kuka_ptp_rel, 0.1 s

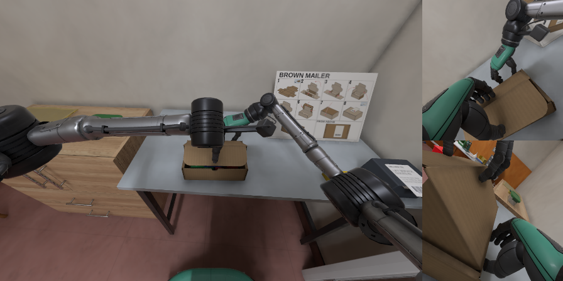R joints 61 21 -37 65 87 -81 -66, 590 -63 56, 1 21 -98, 1 98 21, 37, tips 15 21 125, 21 72 125, 4 73 125, -13 73 122, -28 75 109. L joints 94 28 -84 123 46 -96 90, 450 -13 153, 8 -1 -100, -100 1 -8, 58, tips 14 -10 124, 21 -83 125, 4 -83 125, -12 -84 121, -28 -85 109. Torso joints 215. Base. Head 0 34. Camera 157 0 469, 72 0 -69, 0 -100 0

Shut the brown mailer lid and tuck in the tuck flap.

R: GRIP(36.1)
L: PTP_REL {A1 -0.15, A2 0.09, A3 -1.40, A4 1.24, A5 -3.37, A6 -0.20, A7 1.28}
L: GRIP(58.1)
